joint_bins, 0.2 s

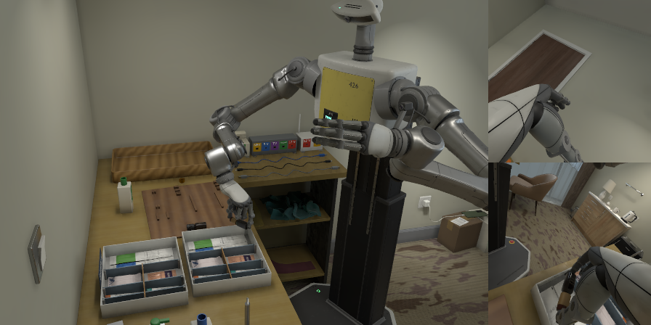R joints 28 49 -51 121 72 -66 -38, 453 -139 96, 1 -5 -100, -14 99 -5, 49, tips 11 6 134, 17 94 136, 7 49 69, -11 45 62. L joints 7 67 0 128 9 -18 135, 592 327 609, 54 -84 -2, -79 -50 -35, 104, tips 9 10 133, 25 -112 135, 7 -113 135, -11 -113 131. Torso joints 860. Base. Camera 1276 918 930, -56 -71 -41, -79 62 1

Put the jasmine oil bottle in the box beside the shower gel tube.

153 107 116 104 146 114 97 84 128 128 128 128 128 128 128 128 128 128 128 128 128 128 128 128 128 128 128 255 128 128 128 128 128 128 128 128 128 128 128 128 128 128 128 128
